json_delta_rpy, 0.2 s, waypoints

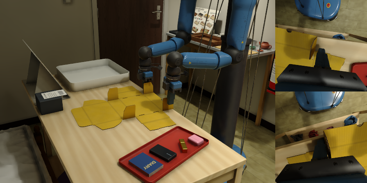R 411 -101 14, 0 9 -100, -2 100 9, 0. L 407 167 61, 0 -8 -100, -2 100 -8, 0. Base. Camera 1072 1239 663, -38 -83 -40, -91 41 0

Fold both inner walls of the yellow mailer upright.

{"right": {"position": {"x": 18.1, "y": -28.0, "z": 19.7}, "grip": 0.43}, "left": {"position": {"x": 18.1, "y": 41.0, "z": 1.7}, "grip": 0.43}, "base": {"forward": -0.1, "left": 0.0, "turn_left": 0.0}}
